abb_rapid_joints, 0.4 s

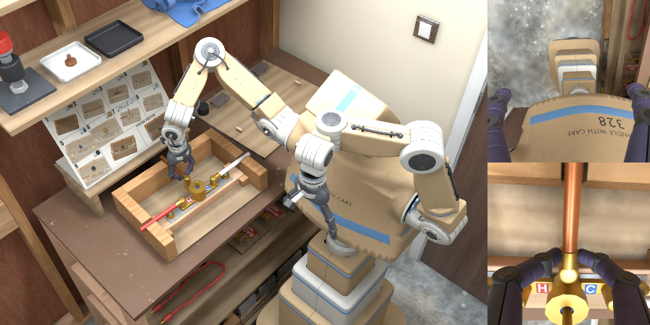R joints -5 126 -12 120 -57 20 -53, 252 -516 104, -2 -4 -100, -100 5 2, 12, tips 0 -14 145, 0 15 146. L joints 170 -11 -124 76 -67 86 -100, 279 44 396, 0 0 -100, 0 -100 0, 126, tips 0 75 146, 0 -74 147. Torso joints 487. Base. Camera 914 496 1446, -46 -49 -74, -70 72 -4
T_ROB_R: MoveAbsJ [-5.2,126.1,-12.3,120.2,-57.1,20.1,-52.8], vmax, fine, tool0;
T_ROB_R: g_MoveTo 12.0;
T_ROB_R: Set_thumb [0.0,-13.9,144.6];
T_ROB_R: Set_index [0.0,14.7,145.6];
T_ROB_L: MoveAbsJ [169.9,-11.4,-124.1,75.6,-66.6,86.5,-99.9], vmax, fine, tool0;
T_ROB_L: g_MoveTo 126.1;
T_ROB_L: Set_thumb [0.0,74.6,146.0];
T_ROB_L: Set_index [0.0,-74.1,146.5];
Set_torso [487.4];
Set_base [0.0,0.0,0.0];

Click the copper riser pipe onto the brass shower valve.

T_ROB_R: MoveAbsJ [-5.4,125.9,-12.4,120.5,-57.0,19.6,-52.6], vmax, fine, tool0;
T_ROB_R: g_MoveTo 0.5;
T_ROB_R: Set_thumb [0.0,15.1,128.5];
T_ROB_R: Set_index [0.0,-29.3,114.6];
